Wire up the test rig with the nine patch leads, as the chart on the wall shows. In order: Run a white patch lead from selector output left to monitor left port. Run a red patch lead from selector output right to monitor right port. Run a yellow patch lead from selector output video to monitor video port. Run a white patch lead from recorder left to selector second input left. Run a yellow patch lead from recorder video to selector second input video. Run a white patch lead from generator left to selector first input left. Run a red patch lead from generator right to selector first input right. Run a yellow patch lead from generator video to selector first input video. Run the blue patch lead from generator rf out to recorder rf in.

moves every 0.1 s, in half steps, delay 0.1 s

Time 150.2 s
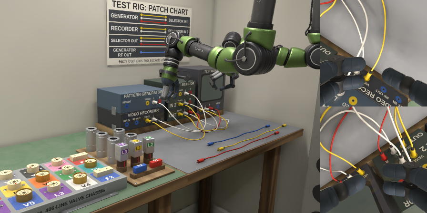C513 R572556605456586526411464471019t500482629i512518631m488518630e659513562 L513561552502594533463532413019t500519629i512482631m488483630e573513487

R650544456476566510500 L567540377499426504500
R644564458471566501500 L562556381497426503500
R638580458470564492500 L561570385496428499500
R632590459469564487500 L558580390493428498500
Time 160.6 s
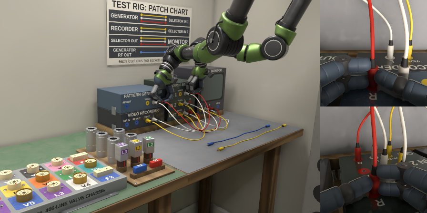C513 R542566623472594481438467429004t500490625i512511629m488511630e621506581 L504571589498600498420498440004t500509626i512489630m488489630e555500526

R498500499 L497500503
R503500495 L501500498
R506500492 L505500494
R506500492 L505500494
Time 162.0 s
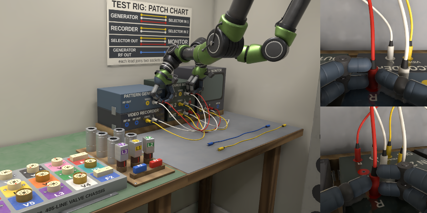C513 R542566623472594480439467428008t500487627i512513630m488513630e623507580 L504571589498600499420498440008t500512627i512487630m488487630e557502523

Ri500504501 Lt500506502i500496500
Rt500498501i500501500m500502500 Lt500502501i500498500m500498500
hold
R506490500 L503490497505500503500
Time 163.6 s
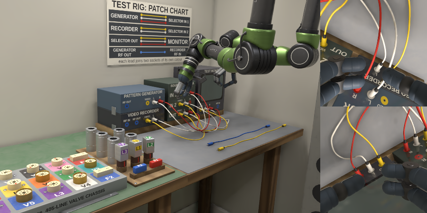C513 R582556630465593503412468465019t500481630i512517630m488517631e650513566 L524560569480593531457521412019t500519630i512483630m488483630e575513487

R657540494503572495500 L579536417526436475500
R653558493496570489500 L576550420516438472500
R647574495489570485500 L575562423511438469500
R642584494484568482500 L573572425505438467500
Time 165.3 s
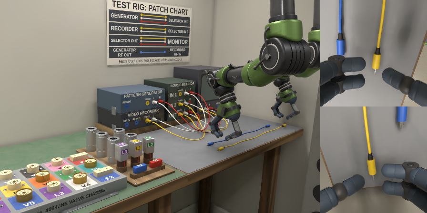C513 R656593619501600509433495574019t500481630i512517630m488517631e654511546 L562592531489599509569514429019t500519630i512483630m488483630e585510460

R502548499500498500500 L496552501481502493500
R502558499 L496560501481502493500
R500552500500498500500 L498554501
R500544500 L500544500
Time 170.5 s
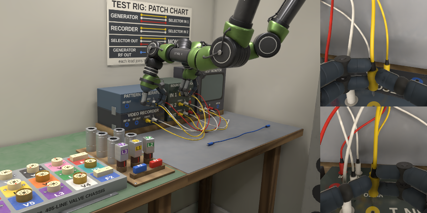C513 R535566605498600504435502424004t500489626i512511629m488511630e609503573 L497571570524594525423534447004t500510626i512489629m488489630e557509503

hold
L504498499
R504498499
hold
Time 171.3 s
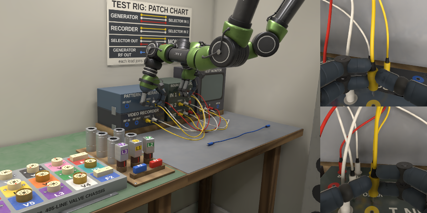C513 R535566605498600504435502424004t500489626i512511629m488511630e609502573 L497571571524594525423534446004t500510626i512489629m488489630e557509504

hold
hold
hold
R495498506 L498498507498500499500
R490498514500502500500 L491496513496500499500
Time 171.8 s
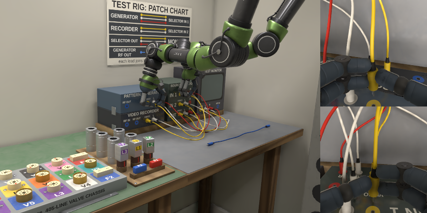C513 R535566605498600504435502424004t500489626i512511629m488511630e609502573 L497571571524594525423534446004t500510626i512489629m488489630e557509504

R484498517 L489496518
R486498517 L488498516
R490498514 L490498514
R493498511 L490498509
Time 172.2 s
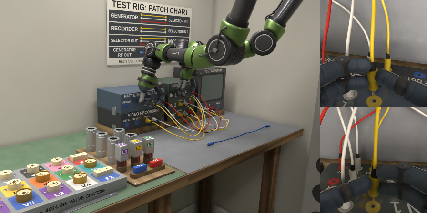C513 R532566608499600504435502424004t500489626i512511629m488511630e605501574 L494571574525594523423534446004t500510626i512489629m488489630e554507507

R494498508 L494498508
R494498508 L494498508
hold
hold
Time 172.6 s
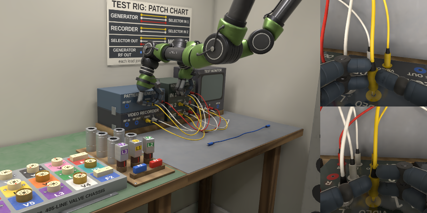C513 R531566609499600504435502424004t500489626i512511629m488511630e604500575 L493571575525594523423534446004t500510626i512489629m488489630e552506509

hold
R495498506 L497498505
R492498509 L492498509
R491498511 L491498511
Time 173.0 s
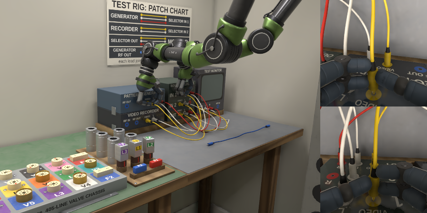C513 R531566609499600504435502424004t500489626i512511629m488511630e603499575 L493571575525594523423534446004t500510626i512489629m488489630e552506509

R488498514500500500500 L488498514
R487498519 L486496517
R482496522 L482494522
R480494525 L480494523
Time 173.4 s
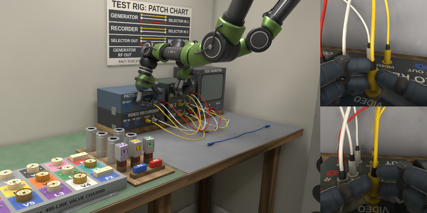C513 R530566611499600504435502424004t500490626i512511629m488511630e601498576 L492571576525594523423534446004t500510626i512489629m488489630e550505511

R477496526 L479496525
R482498522 L483498520
R486500517 L487500519t500494498i500507497m500508497
R492500509 L493500511
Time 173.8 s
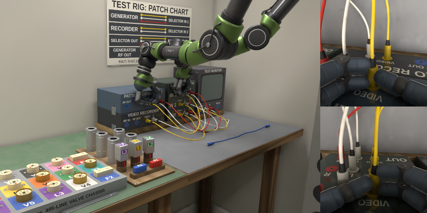C513 R528566612499600504435502424004t500490625i512511629m488511630e599496577 L491571578525594523423534446003t500509625i512488630m488489630e548504513

R501500502 L501500502
R505500496 L506500498t500493496i500508495m500509495
R508500493 L509502495
L509502495
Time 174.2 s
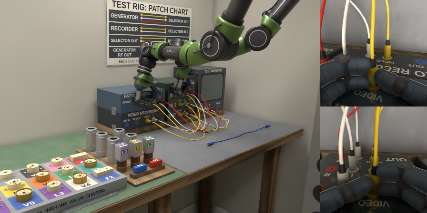C513 R529566612499600504435502424004t500490625i512511629m488511630e601498576 L491571577524594524423534446003t500509626i512488630m488489630e550505511

hold
R507500496
hold
hold
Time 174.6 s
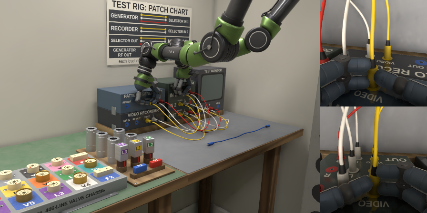C513 R529566611499600504435502424004t500490625i512511629m488511630e602498576 L491571577524594524423534446003t500509626i512489630m488489630e550505511

Rt500508496i500492496m500491495 Lt500494497i500507496m500507496
Rt500504499i500495498m500494497 Lt500498499i500502499m500503499
Rt500497502i500501500m500501499 Lt500501500i500499500m500499500
Rt500492504i500506501m500506501 Lt500502500i500498500m500498500
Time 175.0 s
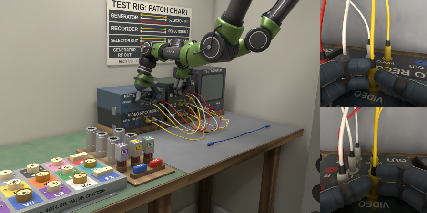C513 R529566611499600504435502424005t500489626i512511630m488511630e602498576 L491571577524594524423534446004t500510626i512488630m488489630e551505511

Rt500492503i500507501m500507501 Lt500503500i500496500m500497500
Rt500493503m500507501 Lt500503500i500496500m500497500
Rt500497501i500502500m500503500 Lt500503500m500497500
Rt500498501
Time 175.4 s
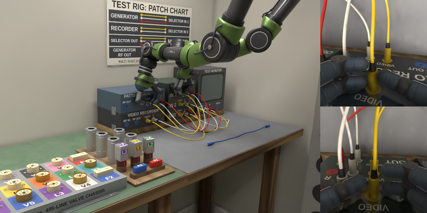C513 R529566611499600504435502424018t500482629i512518631m488518631e602498576 L492571577525594523423534446011t500513626i512484630m488485630e551505510

R502498501501500502500m500499500 L502496499t500502501m500498500
R507484496504500513500t500498501 L501482491t500502502i500499500
R515468489510500526500 L505468484t500503503
R529460485510506533500t500499500 L514462479500494500500
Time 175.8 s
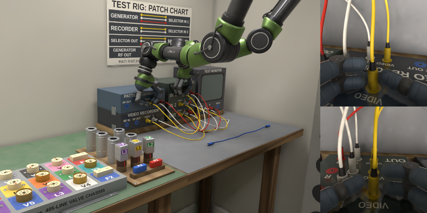C513 R530564610493600506435500424019t500481630i512517630m488517631e606501574 L491569576525594523423534446015t500516628i512483630m488484630e551506510

R545462484510514533500t500501499 L530464476499486498500t500502502
R571468485504528534500 L555470475499472496500m500499500
R595474483501542537500 L578472474498460494500
R616478483498552542500 L598476472500448494500t500501500
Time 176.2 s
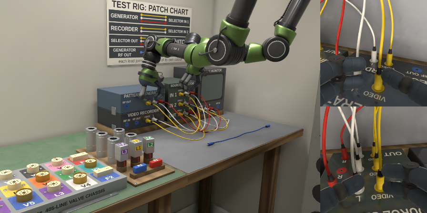C513 R539559608475596512426489433019t500481629i512517630m488517631e625509570 L498564572523594526431534436017t500518629i512483630m488483630e557508505

R631480483497558545500 L610478470503442495500
R638482481493562544500 L620482467510436497500
R645486481489564539500 L625486466518434499500
R646496478483566532500 L628494461522430497500
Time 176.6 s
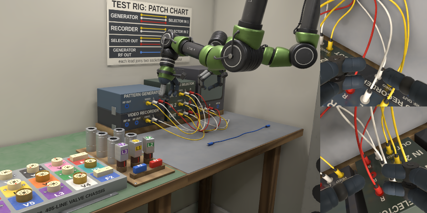C513 R558556606458589520415469458019t500481629i512517630m488517631e645513566 L515561568515593535454538420018t500518629i512483630m488483630e566511497

R645508476481568527500 L626502461523430493500
R642524477477570520500 L624516460519428486500
R639536476474570512500 L620526461513428481500
R633546478472570504500 L615536460505428475500
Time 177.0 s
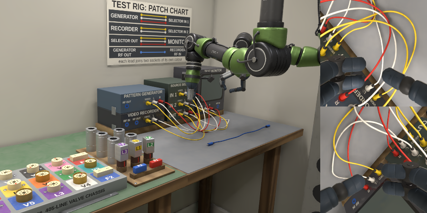C513 R584559602455585528412453503019t500481629i512517630m488517631e674510556 L538562561499587550496550413018t500518629i512483630m488483630e582512474

R631552477471570501500 L612540462498428473500
R626556476472570496500 L610544462489430472500
R625558476473570494500 L608546463482432474500
R621558478472570492500 L604546464478432477500
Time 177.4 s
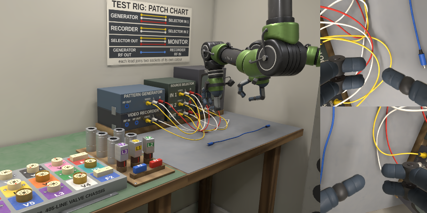C513 R604566598466589530420456540019t500481629i512517630m488517631e682506548 L554568556493588546532546417018t500518629i512483630m488483630e584511465

R612554478474566491500 L599542468480436481500
R580538482481548493500 L570530476486454488500
R543520489
hold
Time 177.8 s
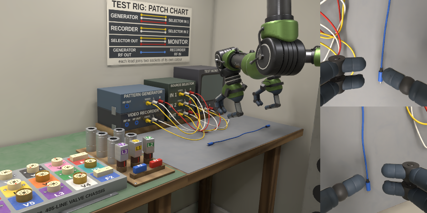C513 R621575595480594527438466571019t500481629i512517630m488517631e683502534 L569575550488594533563533429018t500518629i512483630m488483630e581510460

hold
hold
hold
hold
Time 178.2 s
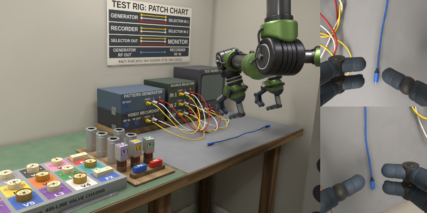C513 R622575595480594527438467571019t500481629i512517630m488517631e683502534 L569575550488594533563533430018t500518629i512483630m488483630e581510460

hold
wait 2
B503503500
B513511500
B525521501
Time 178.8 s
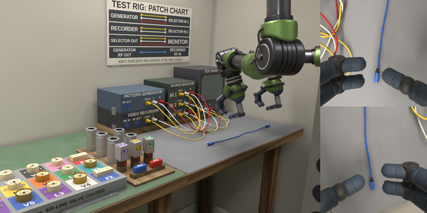C513 R621575595480594527438467571019t500481629i512517630m488517631e683502534 L569575550488594533563533430018t500518629i512483630m488483630e580510460

B533529501
B534530501
B528524501
B515512501
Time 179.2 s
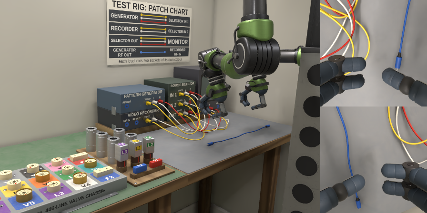C513 R599575596481594527437467571019t500481629i512517630m488517631e663502535 L547576551489594533564532430018t500518629i512483630m488483630e561510461

hold
hold
hold
R498500501 L500500500
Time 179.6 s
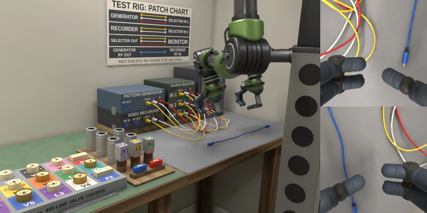C513 R602575595480594527438467571019t500481629i512517630m488517631e662502534 L549575551487594533563533430018t500518629i512483630m488483630e560510460

hold
hold
hold
hold
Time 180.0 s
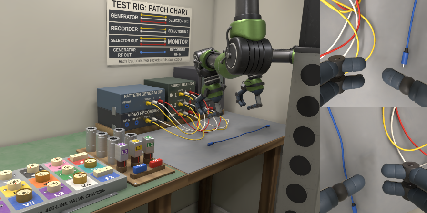C513 R599575596480594527438467571019t500481629i512517630m488517631e662502535 L547575551488594533564532430018t500518629i512483630m488483630e560510461

hold
hold
hold
hold
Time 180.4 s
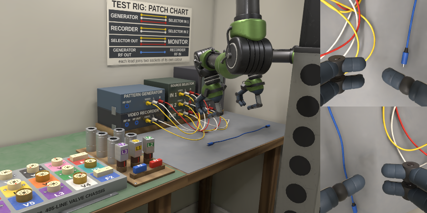C513 R600575596480594527438467571019t500481629i512517630m488517631e662502535 L548575551488594533564533430018t500518629i512483630m488483630e560510461

R487512548 L503514495496500499500
R481522596 L508528491489500499500
R483534635497500497500 L513542488482500497500
R499540640493500490500 L515550487480500498500
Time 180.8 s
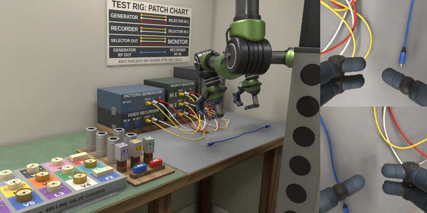C513 R598578607480594526438467571019t500481629i512517630m488517631e651507539 L549579550488595528564529429018t500518629i512483630m488483630e559510462

R542546610489500485500 L516552485480500498500
R588548567483500480500 L516550485480500498500
R625546518483502478500 L516544485482500497500
R641540484483502478500 L514536485485500498500
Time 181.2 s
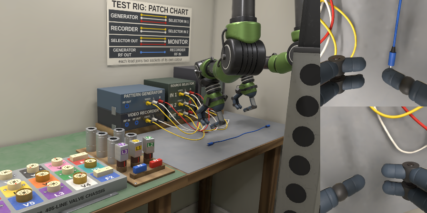C513 R606585622488597519435477573019t500481629i512517630m488517631e639511547 L551586548490598519564521426018t500518629i512483630m488483630e558511466

R646538464479500479500 L513532488487500498500
R639534455477500480500 L511528488487500498500
R598524466483500484500 L506520494
R554514479
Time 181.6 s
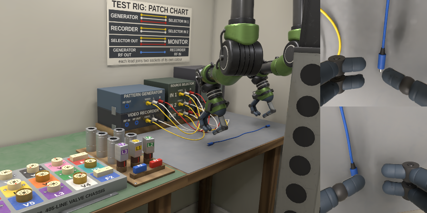C513 R629592617498600507434493575019t500481629i512517630m488517631e634511545 L553592545491599511564514425018t500518629i512483630m488483630e557512470

R518504490496500495500 L501504498
hold
hold
R501500498
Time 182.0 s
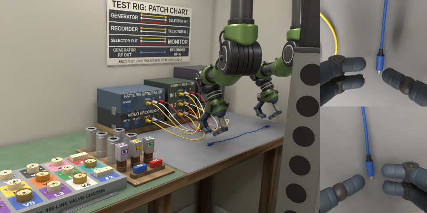C513 R633593615501600504434497575019t500481629i512517630m488517631e633511545 L553593545491599509564513425018t500518629i512483630m488483630e557512471

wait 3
L499500498
hold
hold
R503524497504502501500 L501524496490494501500
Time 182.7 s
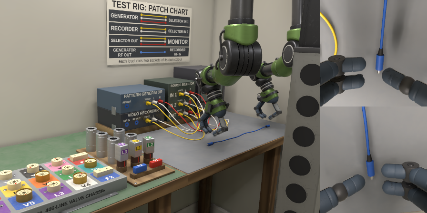C513 R633593615501600505434498575019t500481629i512517630m488517631e633511545 L553593545491599510564513425018t500518629i512483630m488483630e557512471

R507548496508502500500 L504548493479492500500
R509560495 L503558495479492500500
R506554498 L503554497
R502544499 L501544498
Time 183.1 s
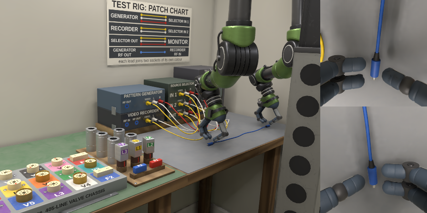C513 R635601615502600508434495575019t500481629i512517630m488517631e633511545 L554601544491600499567506426018t500518629i512483630m488483630e556513478

R501536498 L501538498
R501524498 L499524498
Rt500499502 Lt500501502
Rt500497503 Lt500503503
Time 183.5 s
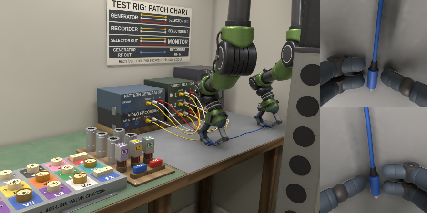C513 R635604615502600508435495575017t500484626i512518630m488517631e632511547 L554604544491600499567505426017t500517626i512482630m488483630e556513479

Rt500499502i500498500m500498499 Lt500500502i500503500m500502499
Rt500502500i500496499m500496498 L498514501t500497500i500505499m500505498
Rt500504500i500494499m500494498 Lt500495498i500507498m500506497
Rt500507498i500492498m500493497 Lt500491497i500508497m500508497
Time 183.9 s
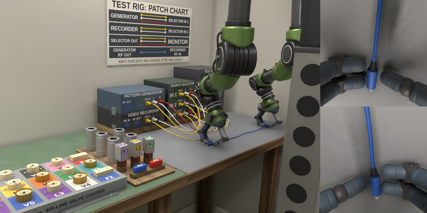C513 R635604615502600508435495575014t500484625i512517629m488515629e632511547 L554604544492600499567505426014t500516625i512484629m488485629e556513479

Rt500508497i500492498m500493497 Lt500492497i500507498m500507497
Rt500508497i500492498m500493497 Lt500494499i500507499m500506498
Rt500506498m500493497 Lt500495499m500506498
R499500498 L499500498t500494499
